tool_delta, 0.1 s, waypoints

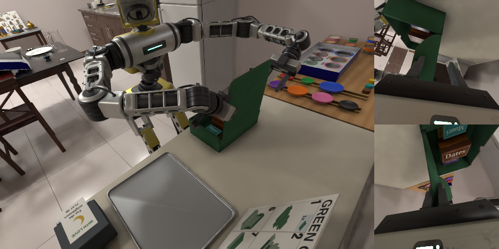R 113 414 552, 54 64 54, -65 -9 75, 9. L 295 418 708, -62 64 -46, 65 8 -75, 59. Base. Camera 604, -6 64 77, 99 10 0

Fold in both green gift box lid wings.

R500499499500500501497 L491492513500501500501 B500500500
